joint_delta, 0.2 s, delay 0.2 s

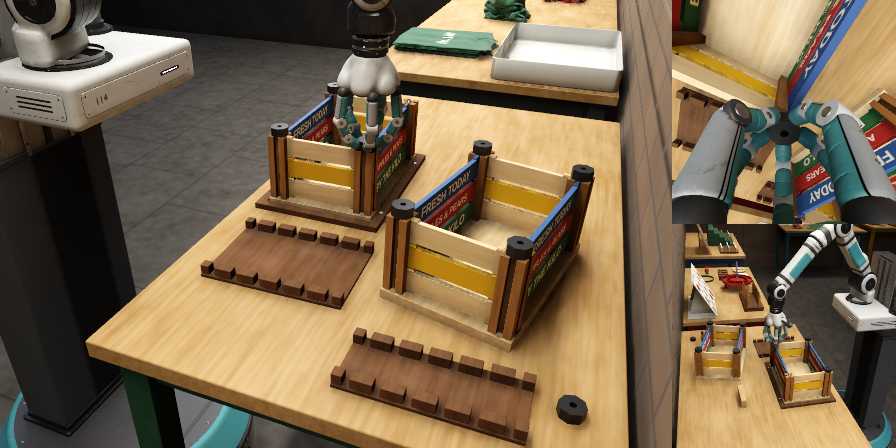R joints -16 30 106 0 44 43, 555 147 161, -1 -1 -100, 90 -45 0, 24, tips 0 -20 146, 20 -6 145, 13 17 146, -12 16 146, -19 -7 146. Torso joints 723. Base. Camera 866 -762 558, -32 80 -51, 93 38 0

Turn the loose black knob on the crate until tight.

R499498500496502989485t500522486i471509480m479477479r518474478l529513479 B500500500
